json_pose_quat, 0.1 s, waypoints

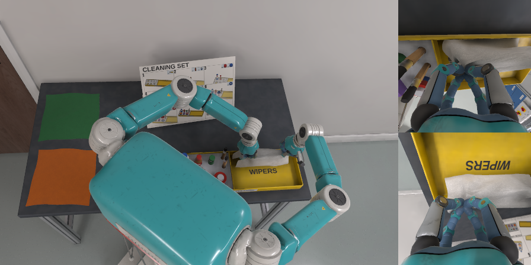R 557 -185 907, -1 18 -98, 5 98 18, 0, tips 0 -9 120, 6 0 118, 0 4 118, -7 0 119. L 443 -62 906, 6 -12 -99, 100 -6 7, 3, tips 0 9 120, 10 0 120, 0 -8 120, -5 0 118. Base. Camera -219 -175 2167, 43 23 -87, 59 -80 8
{"right": {"position": [0.557, -0.185, 0.907], "rotation": [0.006, -0.025, -0.996, -0.090], "gripper": 0.000, "thumb": [0.000, -0.009, 0.120], "index": [0.006, 0.000, 0.118], "middle": [0.000, 0.004, 0.118], "ring": [-0.007, 0.000, 0.119]}, "left": {"position": [0.443, -0.062, 0.906], "rotation": [0.065, 0.727, 0.684, -0.017], "gripper": 0.003, "thumb": [0.000, 0.009, 0.120], "index": [0.010, 0.000, 0.120], "middle": [0.000, -0.008, 0.120], "ring": [-0.005, 0.000, 0.118]}, "base": [0.000, 0.000, 0.000]}

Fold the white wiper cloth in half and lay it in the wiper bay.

{"right": {"position": [0.567, -0.179, 0.910], "rotation": [0.011, -0.026, -0.996, -0.085], "thumb": [0.000, 0.017, 0.099], "index": [-0.026, 0.000, 0.086], "middle": [0.000, -0.025, 0.087], "ring": [0.027, 0.000, 0.085]}, "left": {"position": [0.452, -0.056, 0.909], "rotation": [0.065, 0.726, 0.684, -0.028], "gripper": 0.000, "thumb": [0.000, -0.005, 0.110], "index": [-0.014, 0.000, 0.104], "middle": [0.000, 0.014, 0.103], "ring": [0.014, 0.000, 0.104]}}
